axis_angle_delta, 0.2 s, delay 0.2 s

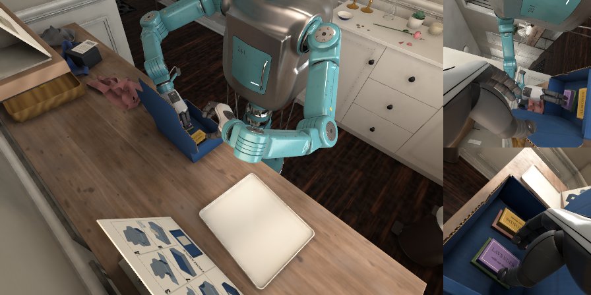R 470 -50 856, 0 0 -100, 10 100 0, 46, tips 15 15 124, 21 75 126, 4 76 126. L 511 164 1033, 19 -61 -77, 61 69 -40, 48, tips 15 -16 124, 21 -79 126, 4 -79 125. Base. Camera 836 536 1575, -43 -42 -80, -72 69 3

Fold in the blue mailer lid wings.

right position: -0.9 -1.2 6.9; rotation: 0.99 -0.11 -0.01 4.6; gripper: 4.1; thumb: 0.0 0.6 0.0; index: 0.0 -0.2 -0.1; middle: 0.0 -0.1 0.0
left position: 3.8 1.2 -0.5; rotation: -0.56 -0.44 -0.70 6.2; gripper: 5.0; thumb: 0.0 0.2 0.0; index: 0.0 0.0 0.0; middle: 0.0 0.0 0.0
